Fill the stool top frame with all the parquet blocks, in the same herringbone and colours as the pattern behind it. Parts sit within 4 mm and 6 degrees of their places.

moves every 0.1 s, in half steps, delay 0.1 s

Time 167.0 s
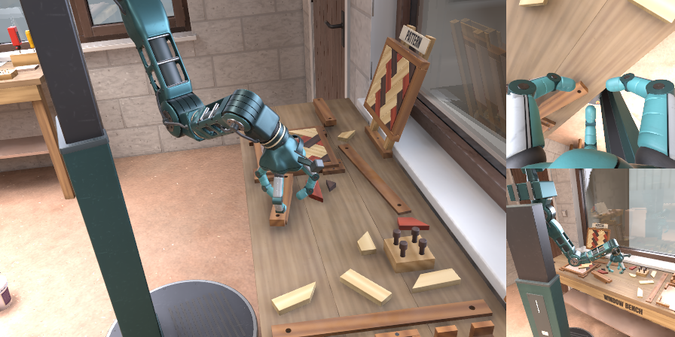C529 R505642465500600501402500478051t500466639i529517639m471517638e449604513

R489502385498562501500
R489504385498562501500
R488508389498560501500
R489512393498558501500
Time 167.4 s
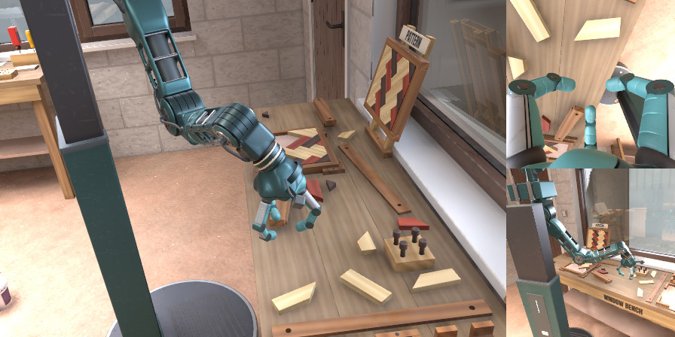C529 R502643441500600501403500523051t500466639i529517639m471517638e451598501

R491516407498550501500
R494518425496540501500
R497520451496528501500
R499520473498516499500
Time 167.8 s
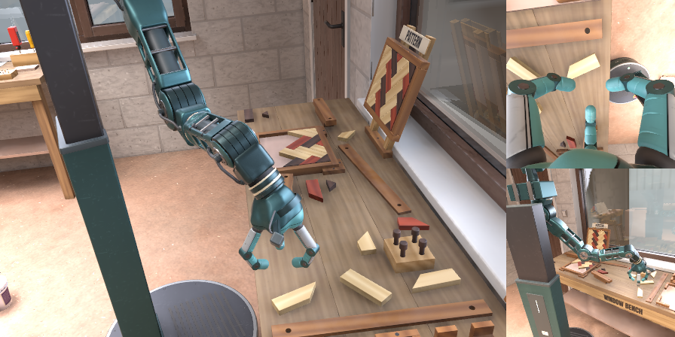C529 R500646423500600501416499554051t500466639i529517639m471517638e454590491

R499514488
R499506496498502501500
hold
hold
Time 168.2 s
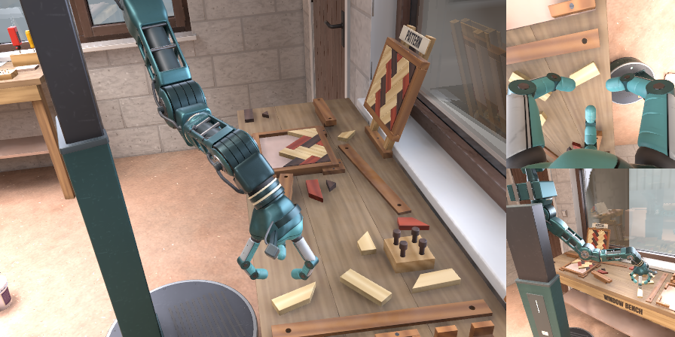C529 R500648420500600500419500558051t500466639i529517639m471517638e455588489

hold
R501510502e500510500
R501526502e500528500
R501542502e500542500
R500546500e500544500
